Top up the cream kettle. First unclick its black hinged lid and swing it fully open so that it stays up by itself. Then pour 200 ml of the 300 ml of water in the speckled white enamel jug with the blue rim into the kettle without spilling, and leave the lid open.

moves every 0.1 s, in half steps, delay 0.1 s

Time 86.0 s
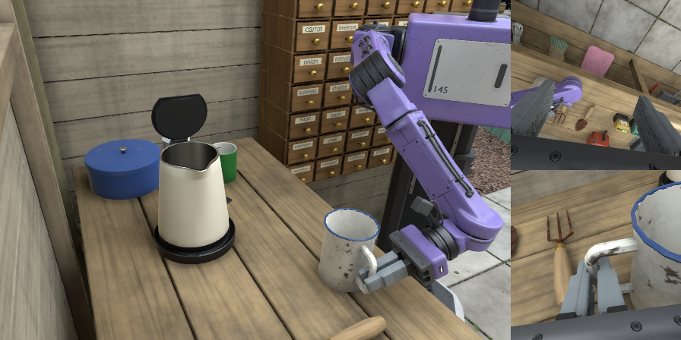C529 R548622378412541476474500597011e562551450 L649536414481597484563500422094e738506439

hold
hold
hold
R500496500
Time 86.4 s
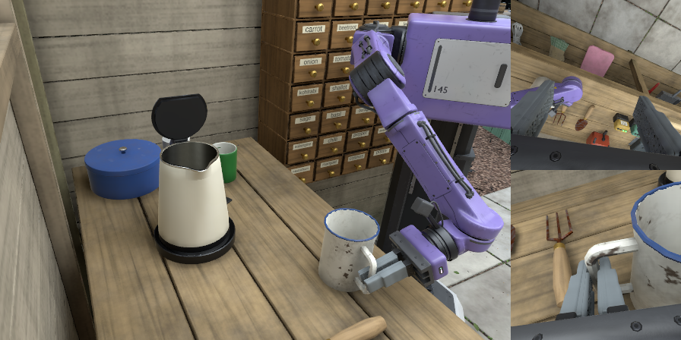C529 R548622378412541476474500597011e562551450 L649536414481597484563500422094e738506439

hold
R500498500
R500498500
hold
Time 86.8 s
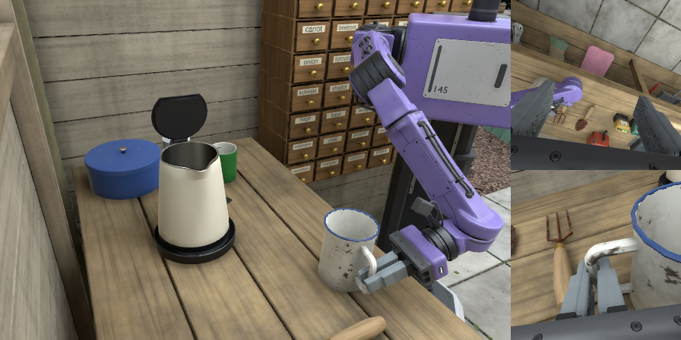C529 R548622378412541476474500597011e562551450 L649536414481597484563500422094e738506439

hold
R500500502
R500502502500500500519
hold
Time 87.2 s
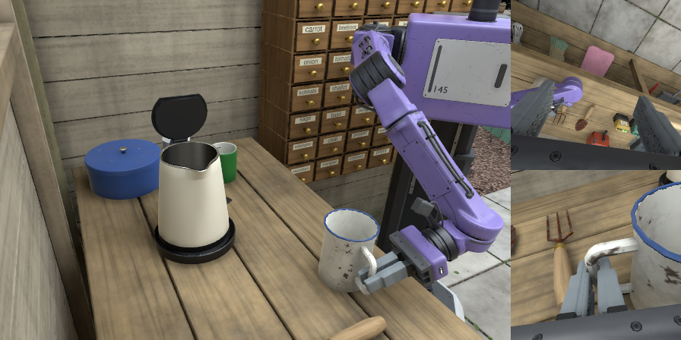C529 R548622378412541476474500597011e562551450 L649536414481597484563500422094e738506439

hold
hold
hold
R504500502
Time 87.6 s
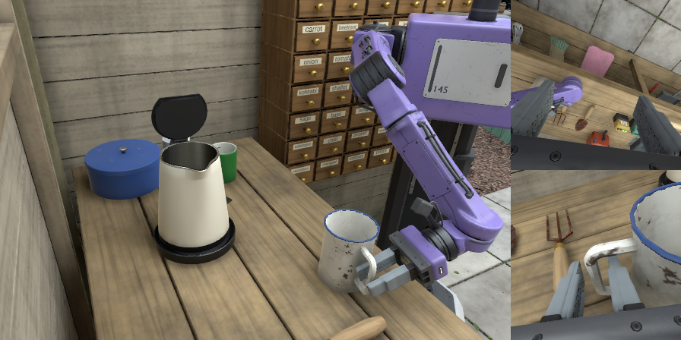C529 R548622378412541476474500597030e562551450 L649536414481597484563500422094e738506439

R508496503
R521490506
R531484508
R544474513
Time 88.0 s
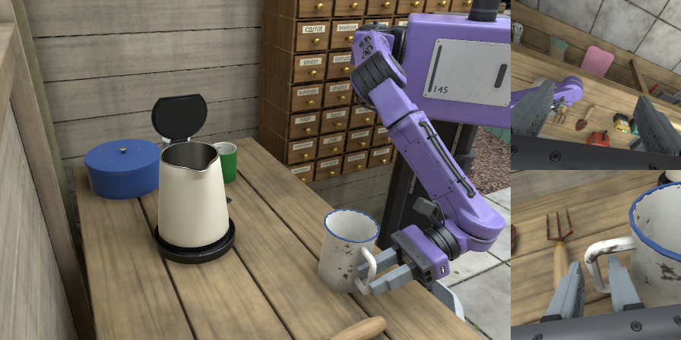C529 R550621378412541476474500597030e563550449 L649536414481597484563500422094e738506439

R552464518502500496500
R555448524503500492500
R552432528504502485500
R544416533506502481500
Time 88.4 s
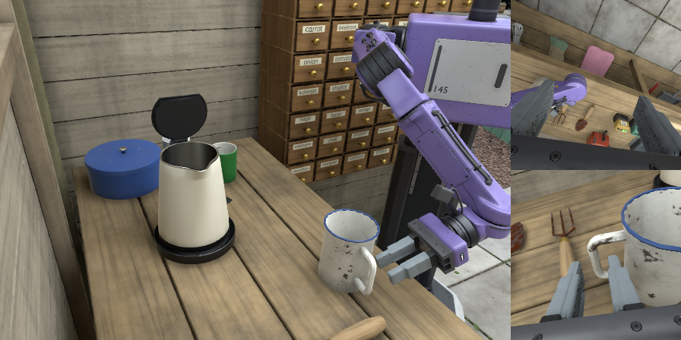C529 R559614381413544476474500596030e564542449 L649536414481597484563500422094e738506439

R540404534507502477540
R536400536507500475540
R536404534507500475540
R530418529506500479524
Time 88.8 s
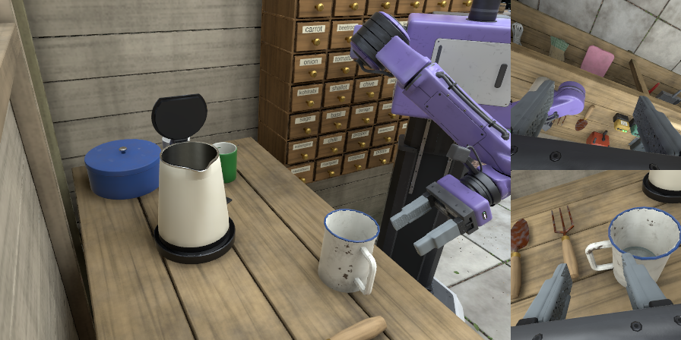C529 R567598387420556478474500596070e558527453 L649536414481597484563500422094e738506439

R523436521504502483500
R514460514503502490500
R505480507
hold
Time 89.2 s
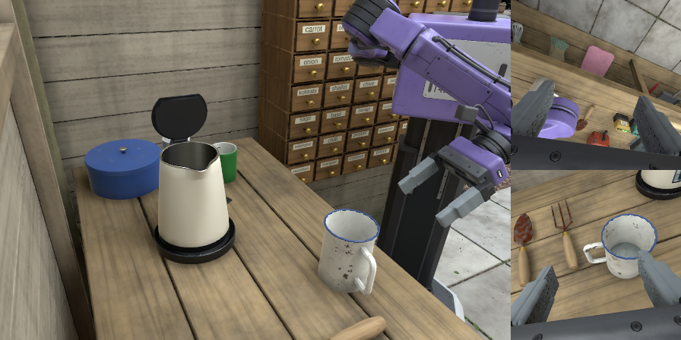C529 R571588391426564480474500597094e555522456 L649536414481597484563500422094e738506439

R500498500
hold
hold
hold
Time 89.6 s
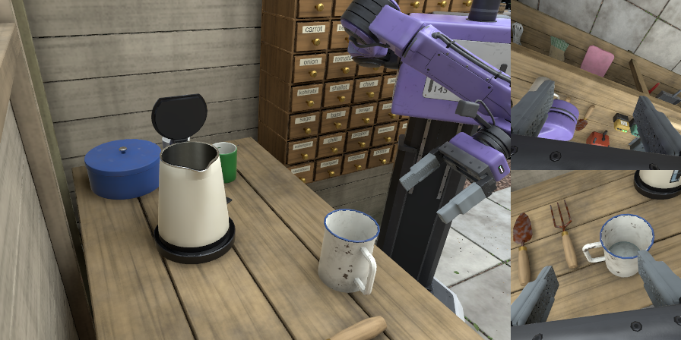C529 R571587391426564480474500597094e555522456 L649536414481597484563500422094e738506439

hold
hold
hold
hold
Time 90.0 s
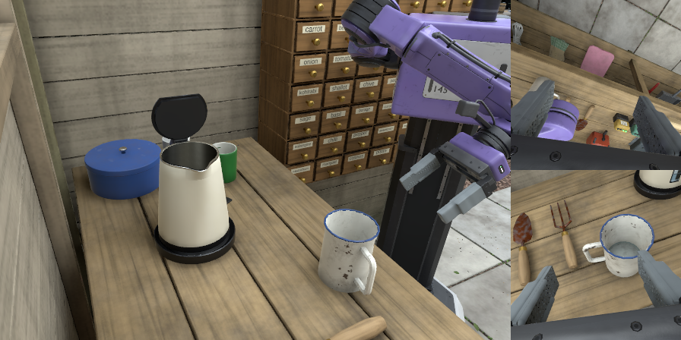C529 R571587391426564480474500597094e555522456 L649536414481597484563500422094e738506439

hold
hold
hold
hold
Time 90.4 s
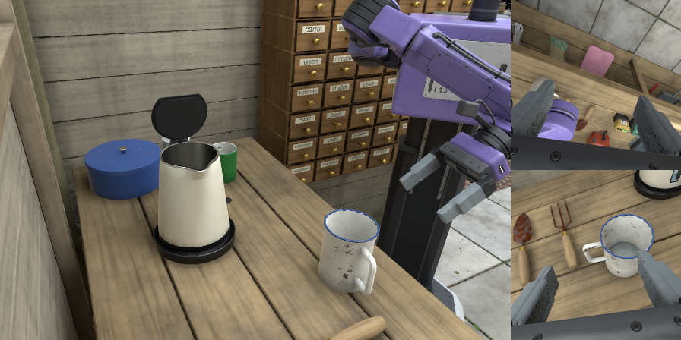C529 R571587391426564480474500597094e555522456 L649536414481597484563500422094e738506439

hold
hold
hold
hold
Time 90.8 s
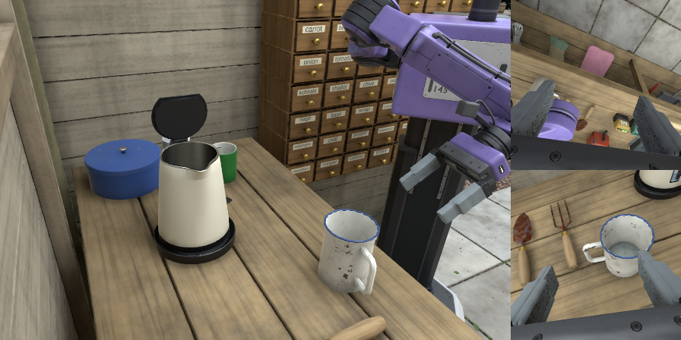C529 R571587391426564480474500597094e555522456 L649536414481597484563500422094e738506439

done
